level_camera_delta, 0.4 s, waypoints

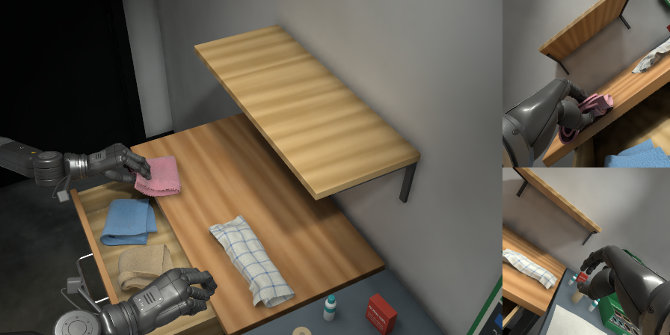R -95 811 553, 56 74 37, 62 -67 40, 22, tips 15 28 124, 23 66 125, 6 66 125, -10 40 66, -21 39 60. L -276 952 1003, 71 68 17, -66 73 -15, 8, tips 15 -33 125, 25 -55 127, 9 -56 127, -10 -41 57, -22 -41 51. Base. Camera 1771, 0 68 73, 100 1 0

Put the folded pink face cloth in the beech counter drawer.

R500500500t500500500i500500500m500500500r500500500l501500499 L498483481499513501492t501479493i497513494m497514493r500498499l500500500
